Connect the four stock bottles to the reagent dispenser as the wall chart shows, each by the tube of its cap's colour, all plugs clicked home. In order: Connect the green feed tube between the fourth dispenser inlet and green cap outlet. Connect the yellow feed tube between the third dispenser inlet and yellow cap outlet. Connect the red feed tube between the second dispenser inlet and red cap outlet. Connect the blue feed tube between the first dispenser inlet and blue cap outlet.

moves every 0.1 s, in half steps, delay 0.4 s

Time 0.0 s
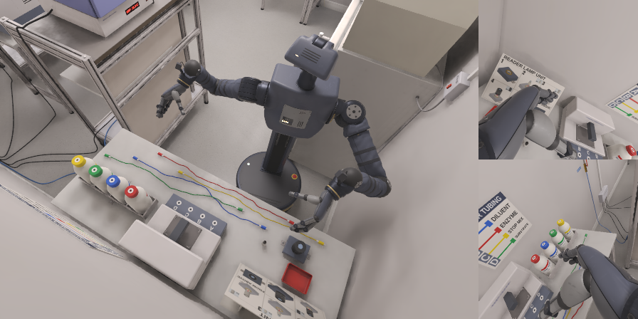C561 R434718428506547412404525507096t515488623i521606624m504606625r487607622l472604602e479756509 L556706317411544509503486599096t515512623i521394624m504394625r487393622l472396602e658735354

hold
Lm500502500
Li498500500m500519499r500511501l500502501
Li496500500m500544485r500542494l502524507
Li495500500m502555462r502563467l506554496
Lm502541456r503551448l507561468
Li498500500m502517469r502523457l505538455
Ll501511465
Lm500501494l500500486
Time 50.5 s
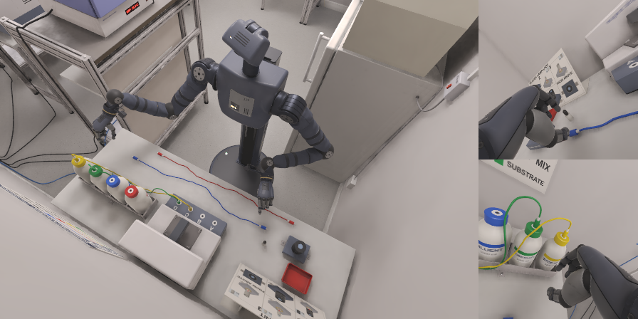C561 R352764422496598482426485434021t515522624i515572625m506544574r490540566l479539559e419774479 L542792345502580440515559579020t515477625i515428626m506457574r490460566l478461560e623767416

R583542512524490522500 L587494477535506451500e539418452
R584542513524490522500 L579504479534510460500
R584544513524490522500 L557536486523512474500
R578550513526490521500 L535562491512508486500
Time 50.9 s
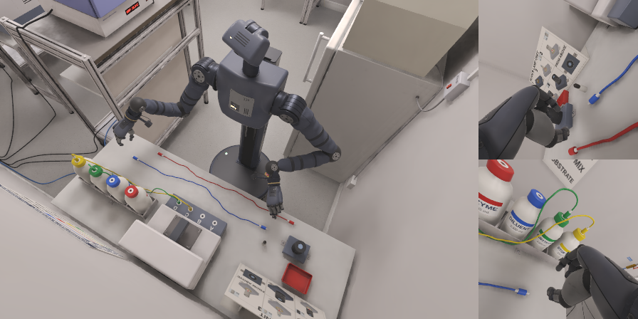C561 R370773425480598500434486426021t515522624i515572625m506544574r490540566l479539559e432782489 L561794341540579453533535587020t515477625i515428626m506457574r490460566l478461560e628759408

R571562511526490523500 L516562497506504494500
R557572507527488525500 L502546499
R539582504529488526500 L498522501
R524580503524490522500
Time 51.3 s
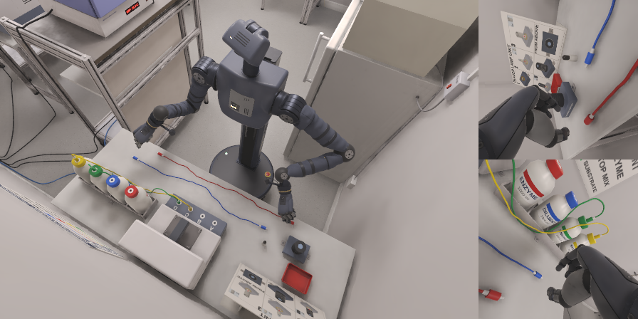C561 R388782428462591515442489419021t515522624i515572625m506544574r490540566l479539559e444786501 L578797337560572466545503589020t515477625i515428626m506457574r490460566l478461560e635744400

R510564499512494513500
R502542499
R500520500
hold
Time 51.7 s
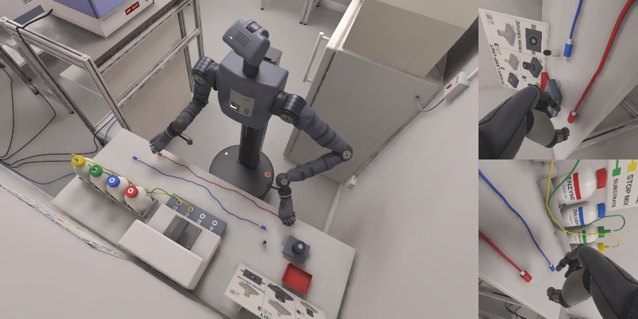C561 R401797431444577529451497413021t515522624i515572625m506544574r490540566l479539559e454785511 L580807336562572467547500588020t515477625i515428626m506457574r490460566l478461560e634747402

R500500500502500499500
hold
hold
hold
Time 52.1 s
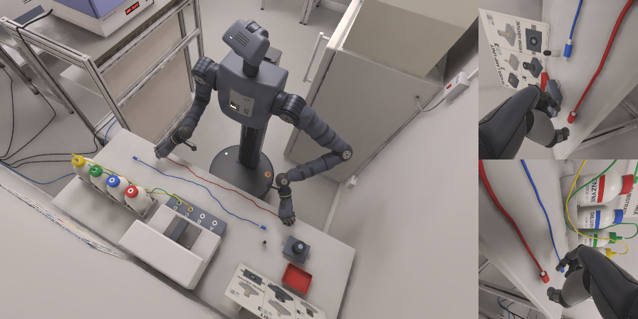C561 R402807431438572532453499412021t515522624i515572625m506544574r490540566l479539559e457785514 L580807337562572467547500588020t515477625i515428626m506457574r490460566l478461560e634747402

hold
R498498501
hold
R499498503
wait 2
